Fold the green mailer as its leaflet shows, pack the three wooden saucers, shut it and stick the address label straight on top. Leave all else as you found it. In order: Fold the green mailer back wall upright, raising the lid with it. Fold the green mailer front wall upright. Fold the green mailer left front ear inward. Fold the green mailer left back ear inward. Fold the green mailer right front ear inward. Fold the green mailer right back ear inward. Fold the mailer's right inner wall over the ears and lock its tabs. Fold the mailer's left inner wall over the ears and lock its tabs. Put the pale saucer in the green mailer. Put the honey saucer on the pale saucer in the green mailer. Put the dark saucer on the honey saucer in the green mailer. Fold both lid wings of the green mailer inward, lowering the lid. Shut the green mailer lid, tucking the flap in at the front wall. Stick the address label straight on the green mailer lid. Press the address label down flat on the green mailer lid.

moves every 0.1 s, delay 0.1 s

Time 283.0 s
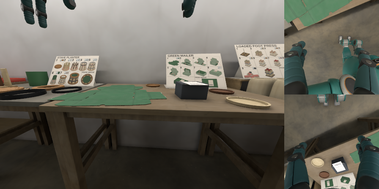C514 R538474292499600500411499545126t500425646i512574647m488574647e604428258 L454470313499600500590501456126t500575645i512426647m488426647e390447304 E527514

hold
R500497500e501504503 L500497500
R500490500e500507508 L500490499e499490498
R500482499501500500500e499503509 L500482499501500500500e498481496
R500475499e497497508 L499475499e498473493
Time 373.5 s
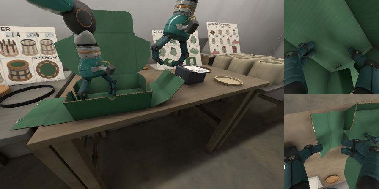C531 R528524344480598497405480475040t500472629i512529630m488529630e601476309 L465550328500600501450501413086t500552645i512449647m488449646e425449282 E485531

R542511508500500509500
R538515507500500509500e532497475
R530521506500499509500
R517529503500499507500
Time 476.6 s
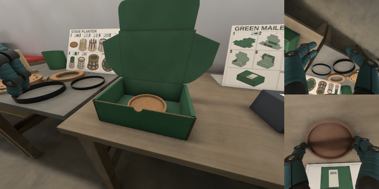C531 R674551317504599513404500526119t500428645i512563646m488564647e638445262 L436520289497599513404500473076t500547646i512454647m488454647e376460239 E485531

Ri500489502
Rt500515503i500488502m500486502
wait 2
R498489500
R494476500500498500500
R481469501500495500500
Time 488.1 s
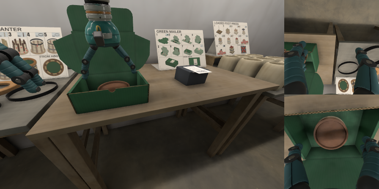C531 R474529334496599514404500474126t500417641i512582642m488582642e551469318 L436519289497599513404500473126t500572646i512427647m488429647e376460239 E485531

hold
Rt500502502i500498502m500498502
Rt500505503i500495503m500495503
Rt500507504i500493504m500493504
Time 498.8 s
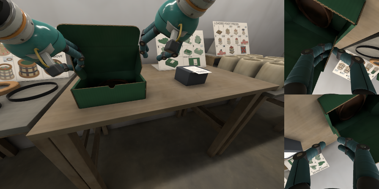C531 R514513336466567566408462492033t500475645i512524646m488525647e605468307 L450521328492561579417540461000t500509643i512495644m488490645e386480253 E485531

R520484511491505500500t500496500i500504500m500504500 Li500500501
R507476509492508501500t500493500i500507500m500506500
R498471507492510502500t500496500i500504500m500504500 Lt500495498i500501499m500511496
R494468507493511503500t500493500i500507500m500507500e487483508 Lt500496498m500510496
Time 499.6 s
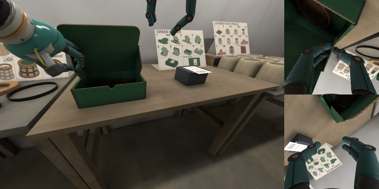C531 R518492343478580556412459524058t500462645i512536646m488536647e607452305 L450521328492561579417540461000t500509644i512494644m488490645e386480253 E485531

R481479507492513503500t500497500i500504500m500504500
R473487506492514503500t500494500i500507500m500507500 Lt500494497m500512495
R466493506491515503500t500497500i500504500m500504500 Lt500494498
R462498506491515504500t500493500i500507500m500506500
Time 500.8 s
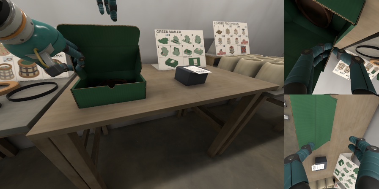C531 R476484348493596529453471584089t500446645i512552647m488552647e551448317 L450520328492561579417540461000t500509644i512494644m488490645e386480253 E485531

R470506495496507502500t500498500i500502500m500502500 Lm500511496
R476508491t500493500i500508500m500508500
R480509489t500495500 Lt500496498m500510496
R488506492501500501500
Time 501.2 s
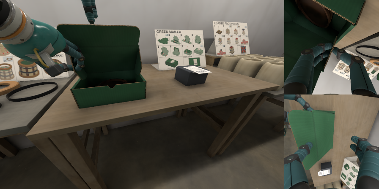C531 R462487346494597523464476590102t500440646i512559647m488559647e536448313 L450520328492561579417540461000t500509644i512495644m488489645e386480253 E485531

Lt500497499
hold
Lt500496499
R499501500t500498500i500502500m500502500
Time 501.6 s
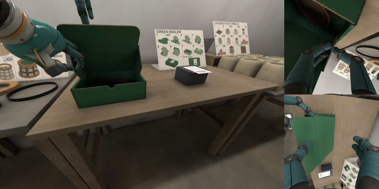C531 R460488344493597524465475590109t500437645i512562647m488562647e535449312 L450520328492561579417540461000t500510644i512495644m488490645e386480253 E485531

R499505496499500500500
R499509492t500496500i500504500m500503500 Lt500497499m500507498
R498511491499501499500 Lt500499499m500503499
R498510492499501499500e499501500 L500502500t500501500i500499500m500499500
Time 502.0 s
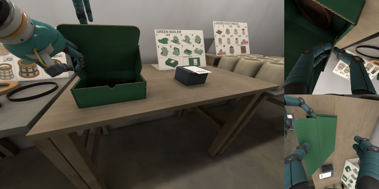C531 R460490342493597523465476591114t500434646i512565647m488565647e535450313 L450521328492561579417540461001t500510644i512495644m488489646e386480253 E485531

R499507494 L500502500t500502500i500498500m500498500
L501501499t500499500i500499500m500499500
L502499496t500501500i500498500m500499500
Rt500498500 L503496491t500503500i500496500m500496500
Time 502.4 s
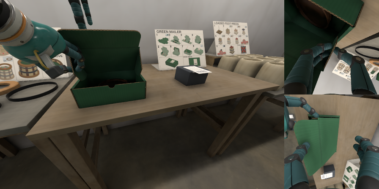C531 R460493340494597522465477591115t500434646i512566647m488566647e535451313 L450521327492561579417540461004t500512645i512494644m488488646e386481253 E485531

L504490483t500511500i500488501m500490500e498493500
Rt500498500 L504485477t500507500i500492501m500494500e497489499
Rt500498499 L495486476497500499500t500510501i500487502m500490501
L481489481495500498500t500504501i500492502m500496501
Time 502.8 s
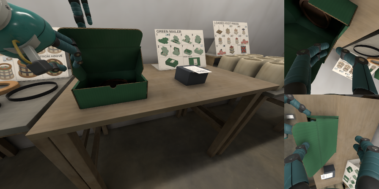C531 R459492340494597522465478591117t500432646i512566647m488566647e535451313 L452516319493561579417540461020t500520645i512485645m488481646e385478252 E485531

Rt500499499 L467494486492500498500t500508501i500489502m500493501
L460497490490500498500t500504500i500494500m500497500
L463501497488503496500t500507500i500492500m500493500
L470504503487507495500t500503500i500497500m500497500
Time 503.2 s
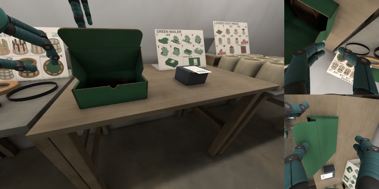C531 R460492340494597522465477591117t500432645i512566647m488566647e535451313 L440514314494569572418538457034t500527646i512475647m488475647e376469239 E485531

L478506509487510493500t500506500i500493500m500494500
L484507513487512492500t500503500i500496500
L486509514487512492500t500506500i500493500m500494500
L486509515487512492500t500503500i500497500m500496500
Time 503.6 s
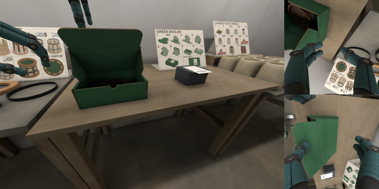C531 R459492340494597522465477591117t500432645i512566647m488566647e535451313 L430517316510581557416538461045t500532646i512469647m488470647e372461229 E485531

L486509515487513492500t500506500i500495500m500495500
L486509514487513493500t500504500
L487509514487513493500t500506500i500494500m500495500
Rt500500501 L488509514487512492500t500503500i500496500
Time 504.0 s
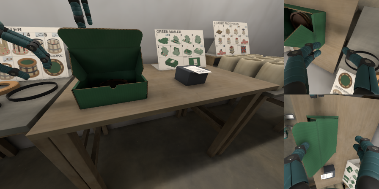C531 R459492340494597522465477591117t500432645i512566647m488566647e535451313 L423522323530589534414541469056t500538646i512464647m488464647e374463234 E485531

L490510515489511493500t500505500i500494500m500494500
L494510517491509494500i500496500m500496500
L501511519494506497500t500506500i500494500m500494500e518509530
L507512521496504498500t500504500i500497500m500496500e519507528
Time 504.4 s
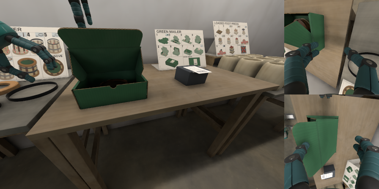C531 R459492340494597522465477591117t500433646i512566647m488566647e535451313 L420525328542589517414545475065t500542646i512459647m488459647e379469246 E485531

L511512523t500506500i500494500m500493500
Rt500500499 L512512522m500495500
L508507514
hold
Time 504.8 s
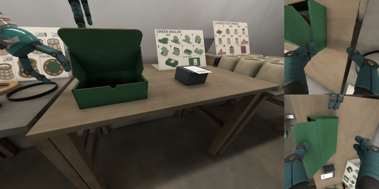C531 R459493340494597522465478591116t500433646i512566647m488566647e535451313 L424531338545589512414546476078t500548646i512453647m488453647e387472257 E485531

hold
hold
Rt500499500
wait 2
Rt500499500 L500501501
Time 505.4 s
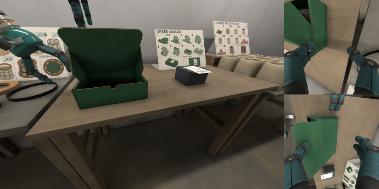C531 R459493340494597522465477591116t500433645i512566647m488566647e535451313 L425531339544589512414546476079t500549646i512452647m488452647e388473258 E485531

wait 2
Rt500498500
hold
L505503500
L514509501500499500500
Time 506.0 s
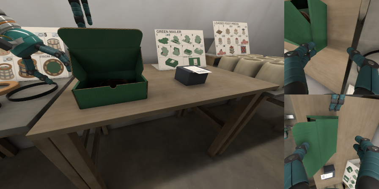C531 R459493340494597522465477591117t500433646i512566647m488566647e535451313 L425531339544589512414546476079t500549646i512452647m488452647e389473258 E485531

R503506495500501500500t500499499 L517514501
R509516486500503501500 L511515501500499501500
R512525480500504501500 L504514501
R510530478 L502513500
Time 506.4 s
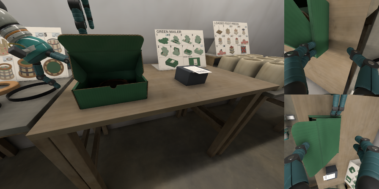C531 R462497336494597522468477592116t500433645i512566647m488566647e538453314 L430537340543589513414545475079t500549646i512452647m488452647e390475259 E485531

R507532480 L500510500
R505534482 L500508500499500500500
R504535486 L501507500m500503501
R503537489 Lm500504501
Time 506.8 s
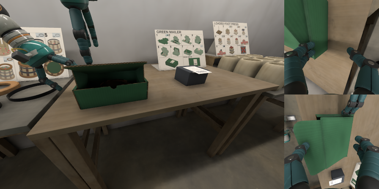C531 R465509328494597522469477592116t500433645i512566647m488566647e543461316 L430538340545588514415547476082t500549646i512450646m488449646e390477259 E485531

R503538491t500498500e505518501 Lm500505501
R503538492
R502528495 Li500502501
R501514498 Lm500506502
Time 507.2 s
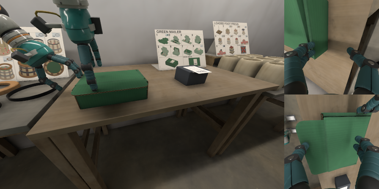C531 R466526323494598521469478592118t500432645i512566647m488566647e545469317 L430538340545588514415547476082t500549646i512451646m488449646e390478259 E485531

Li500503501m500506502
R500501501t500501500 Lm500507502
Lm500507501
Lm500507501
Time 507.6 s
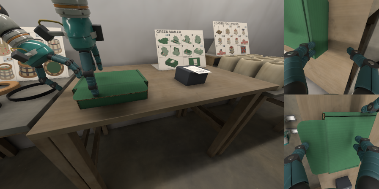C531 R466528323494597521469478592118t500431645i512566647m488566647e545471317 L430538340546588514415548476081t500549646i512451647m488450647e390478259 E485531

Li500502500m500507501
R500500503 Lm500507501
Lm500508501
hold
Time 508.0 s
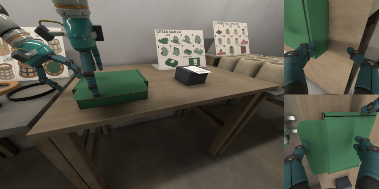C531 R466528323494598521469478592118t500432645i512566647m488566647e545471317 L430538340546588514415548476081t500549646i512452647m488450647e390478259 E485531

Rt500502501
Li500502499m500508501
R499502501501500500500
R500512502504500501500
R501521503507500502500 Lm500509501
R501521503512500504500t500502500
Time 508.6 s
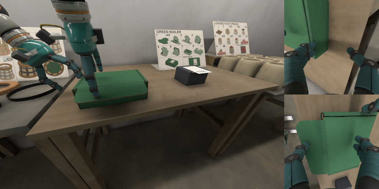C531 R466531324493597525469474592117t500432646i512566647m488566647e545472317 L430538340546588514415548476080t500549646i512453646m488451646e390478259 E485531

R501518502517500505500
R502516500520500505500 Li500500501
R501513500518500505500 Lm500509501
R499502506509500502500
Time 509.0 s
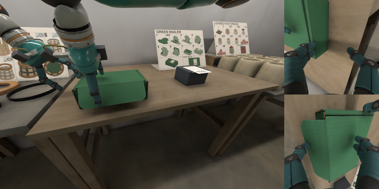C531 R466536324486588545471453583117t500433645i512566647m488566647e547476317 L430538340545588514415548476080t500549646i512453646m488451646e390478259 E485531

R497493514499501499500t500501501e499491501 Lm500510501
R496488520491501497500e498486501 Li500499500
R495483521487500497500t500505502 Li500501500m500507501
R495484519485500496500
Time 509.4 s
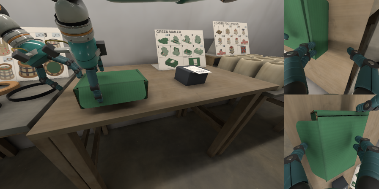C531 R466534327488590543471456585121t500429644i512566647m488566647e546474317 L430538340545588514415547476080t500549646i512452647m488452647e390478259 E485531

R495485519485500496500t500508503
R494485518489500498500
R495486517494500499500t500506502 Lm500507500
R497492510t500501500
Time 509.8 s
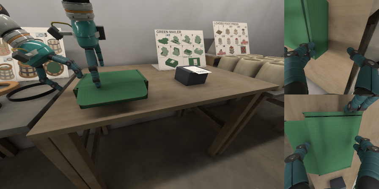C531 R463527335493597523469476592114t500435647i512566647m488566647e543470316 L430538340545588514415547476080t500549646i512451647m488452647e390478259 E485531

R499498504499500500500t500498499
Rt500497499
Rt500497499
hold
hold
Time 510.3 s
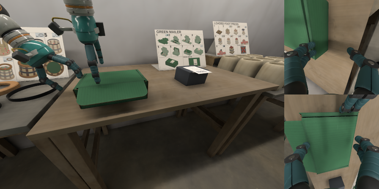C531 R463525337493597521469478593116t500433646i512566647m488566647e541469316 L430538340545588514415547476080t500549646i512451647m488452646e390478259 E485531

Lm500507501
Li500502500
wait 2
R505503485503500500500
R510506469506500501500
R512507462507500502500e515502504
R511508465507500502500
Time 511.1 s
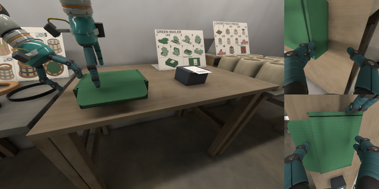C531 R465526330492596526469473591116t500433646i512566647m488566647e544470316 L430538340545588514415547476080t500549646i512451646m488452646e390478259 E485531

R509513472509500502500
R506519482510500502500
R502519495
R498516505500500500500
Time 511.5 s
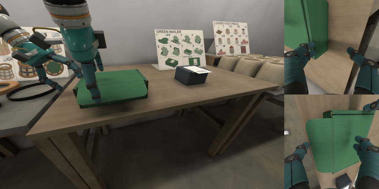C531 R469531318489592538471461587116t500433646i512566647m488566647e547472317 L430538340545588514415547476080t500549646i512451646m488452646e390477259 E485531

R498509507 Li500503500
hold
hold
R498500507506500502500
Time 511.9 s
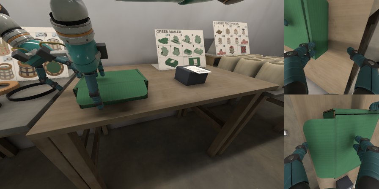C531 R469535319489592538471460587117t500433646i512566647m488566647e547475317 L430538340545588514415547476080t500549646i512451646m488452646e390477259 E485531

R496500512511500503500
R496497515509500503500 Li500503501m500506501
R495493516t500504501
R495490517498500500500t500505501
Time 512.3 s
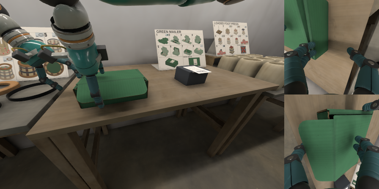C531 R468535322486588546472452583120t500429645i512566647m488566647e547475317 L430538340545588514415547476080t500549646i512452646m488452647e390477259 E485531

R495489517494500498500t500506502e499488501
R495487517491500497500t500507502 Li500503500
R495487517488501497500t500508502
R495489518486501497500t500509503 Li500503500
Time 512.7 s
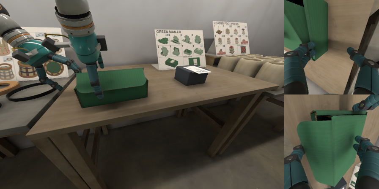C531 R466531329488591541470458586121t500429644i512566647m488566647e546471317 L430538340545588514415547475080t500549646i512451647m488452647e390477259 E485531

R494490518486500497500t500509503
R494491518490500498500
R495493516494500499500t500507502
R496496511
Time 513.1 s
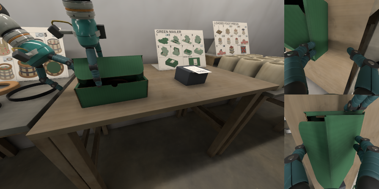C531 R464526335493597523469475592116t500433646i512566647m488566647e543469316 L430538340545588514415547475080t500549646i512451647m488452647e390477259 E485531

R498498505t500505501 Li500504500
Rt500504501
Rt500503501 Lm500506500
R499500502t500502501 Lm500506500
R497499506502500501500
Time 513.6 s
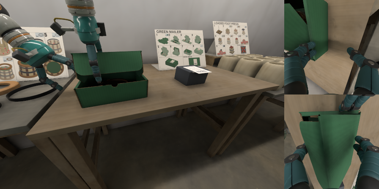C531 R463525338493597521469478592114t500435646i512566647m488566647e541468316 L430538340545588514415547475080t500549646i512452647m488452647e390477259 E485531

R496498510505499501500t500502501
R496497511506499501500t500502500
R496498510505499502500t500502500
R497499507503499501500
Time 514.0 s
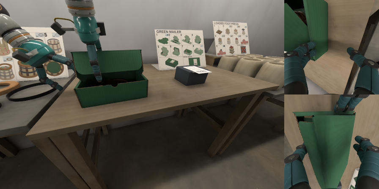C531 R462525340492596526469473591116t500434646i512566647m488566647e541468316 L430538340545588514415547475080t500549646i512452647m488452646e390477259 E485531

hold
Rt500502501
hold
hold
Lm500505501
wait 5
R500501500t500502501i500497500m500498500
R503502491498500500500t500506502i500496501m500497501
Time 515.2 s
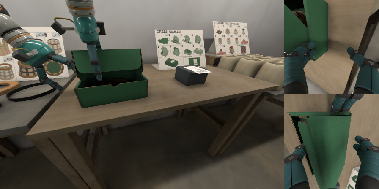C531 R461524342491595529468470590117t500432645i512566647m488566647e541467316 L430538340545588514415547475080t500549646i512452647m488452647e390477259 E485531

R505502482496500499500t500513502i500491502m500492502
R507500479495500499500t500523503i500484503m500484503e505497501
R507496480496500499500t500525501i500482502m500482502
R506492482497500499500t500525500i500480501m500480501
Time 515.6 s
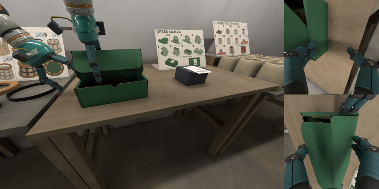C531 R464525336492597525468474591099t500443648i512559648m488559649e543468316 L430538340545588514415547475080t500549646i512452647m488452647e390478259 E485531

R507490482t500522499i500475501m500476501 Li500504500
R507487481i500470500m500471500
R506487482497499499500t500517496i500469498m500470498 Lm500507500
R503493488t500514496i500473497m500474497 Li500499500m500506500
